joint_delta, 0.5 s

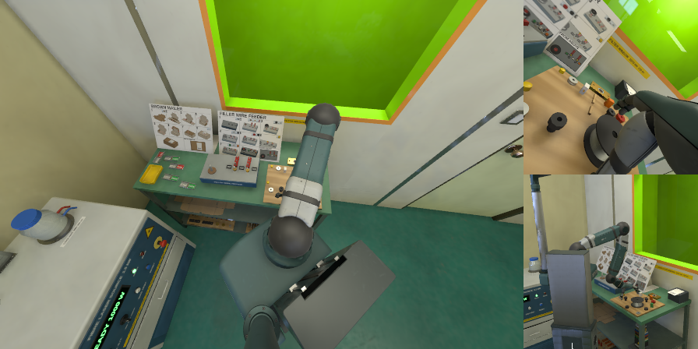R joints 55 64 138 -72 0, 290 -300 934, 13 -18 -98, 56 -80 22, 96, tips 17 -22 118, 21 115 119, 4 115 120. Torso joints 857. Base. Head -35 56. Camera -2 132 1797, 46 -32 -83, -57 -82 0

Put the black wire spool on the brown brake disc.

R517492477531498500t498500500i501500501m500499500 B500500500
